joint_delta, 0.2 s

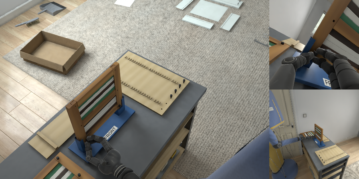R joints 8 -4 -70 69 45 6 77, 638 361 75, 91 42 0, 37 -81 46, 0, tips 0 -11 176, 15 16 179, -15 4 175. Torso joints 920. Base. Camera -31 377 1189, 61 -22 -76, -37 -93 -2

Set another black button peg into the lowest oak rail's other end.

R501498501497500501501506t500495500i500503499m500505500 B500500500
